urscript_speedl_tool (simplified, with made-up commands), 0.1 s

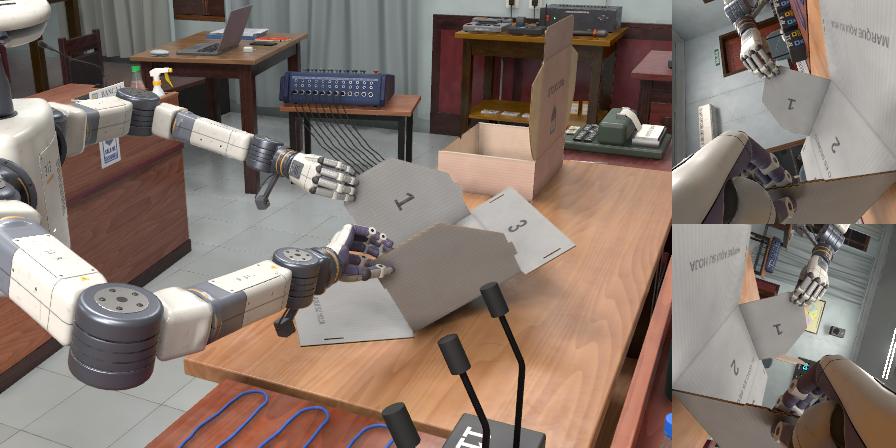R 74 545 1248, 89 32 31, -26 -19 95, 0, tips 13 40 123, 21 52 125, 5 52 123, -12 54 120, -27 51 109. L 23 541 1617, 95 32 -4, -3 19 98, 0, tips 13 -41 123, 20 -53 125, 5 -54 123, -13 -55 120, -28 -53 109. Camera 695, 0 35 94, 100 1 0

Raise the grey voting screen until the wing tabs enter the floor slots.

right: speedl(in_tool([0.004, 0.002, -0.005, 0.00, 0.00, 0.00]), a=5)
right: rq_move(255)
right: set_thumb([0.000, 0.000, 0.000])
right: set_index([0.000, 0.000, 0.000])
right: set_middle([0.000, 0.000, 0.000])
right: set_ring([0.000, 0.000, 0.000])
right: set_little([0.000, 0.000, 0.000])
left: speedl(in_tool([0.000, 0.000, 0.000, 0.00, 0.00, 0.00]), a=5)
left: rq_move(255)
left: set_thumb([0.000, 0.000, 0.000])
left: set_index([0.000, 0.000, 0.000])
left: set_middle([0.000, 0.000, 0.000])
left: set_ring([0.000, 0.000, 0.000])
left: set_little([0.000, 0.000, 0.000])
